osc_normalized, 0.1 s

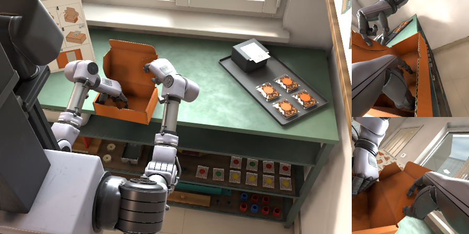R 719 -82 921, 50 47 -73, 48 56 68, 15, tips 15 25 125, 22 67 125, 5 43 74, -11 40 66, -27 38 60. L 625 50 816, -2 -1 -100, -38 93 0, 45, tips 15 -5 124, 24 -87 125, 5 -43 73, -11 -40 65, -27 -37 59. Base. Camera -281 -364 1866, 64 12 -76, 16 -99 -2

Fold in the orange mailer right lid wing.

[-0.071, -0.017, 0.021, -0.001, -0.001, -0.012, 0.65, 0.000, 0.000, 0.000, 0.001, 0.007, 0.010, 0.000, 0.000, 0.000, 0.000, 0.000, 0.000, 0.000, 0.000, 0.000, 0.000, 0.000, 0.000, 0.000, 0.000, 0.000, 0.11, 0.000, 0.000, 0.000, 0.000, 0.000, 0.000, 0.000, 0.000, 0.000, 0.000, 0.000, 0.000, 0.000, 0.000, 0.000, 0.000, 0.000, 0.000]
